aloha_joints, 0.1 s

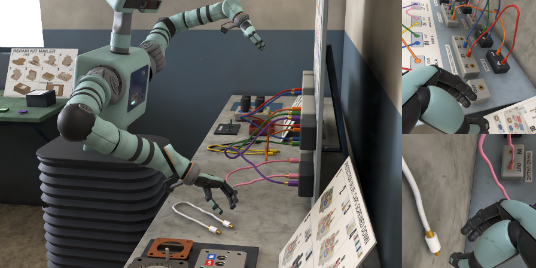R joints 27 89 -53 127 3 -44 58, 464 -354 54, 54 -40 -74, 69 71 12, 27, tips 12 19 104, 18 59 105, 3 59 105. L joints 111 119 -86 100 -69 69 81, 465 468 387, 57 22 -79, -36 93 0, 27, tips 13 -19 105, 18 -59 105, 3 -59 106. Torso joints 215. Base. Camera 689 -1703 659, -20 94 -28, 98 21 -2
[1.932, 2.073, -1.501, 1.745, -1.208, 1.200, 1.417, 0.34, 0.013, -0.019, 0.105, 0.018, -0.059, 0.105, 0.003, -0.059, 0.106, 0.466, 1.556, -0.925, 2.214, 0.053, -0.773, 1.009, 0.34, 0.012, 0.019, 0.104, 0.018, 0.059, 0.105, 0.003, 0.059, 0.105, 0.215, 0.000, 0.000, 0.000]

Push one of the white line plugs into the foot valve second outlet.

[1.932, 2.073, -1.501, 1.744, -1.208, 1.200, 1.417, 0.34, 0.013, -0.019, 0.105, 0.018, -0.059, 0.105, 0.003, -0.059, 0.106, 0.448, 1.531, -0.923, 2.193, 0.014, -0.771, 1.016, 0.35, 0.012, 0.019, 0.104, 0.018, 0.059, 0.105, 0.003, 0.059, 0.105, 0.215, 0.000, 0.000, 0.000]
